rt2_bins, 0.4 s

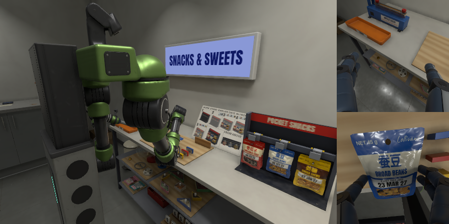R 539 155 82, -3 0 -100, -5 -100 0, 99, tips 0 -60 146, 12 56 147, -12 57 147. L 340 500 160, 71 41 -58, 50 -87 0, 126, tips 0 75 145, 12 -74 147, -12 -74 147. Base. Camera -209 -641 591, 65 71 -26, 74 -67 -1

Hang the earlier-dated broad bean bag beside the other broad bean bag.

0 132 61 142 127 88 130 65 128 129 127 128 128 128 128 127 128 128 128 128 128 128 128 0 128 128 128 128 128 128 128 128 128 128 128 128
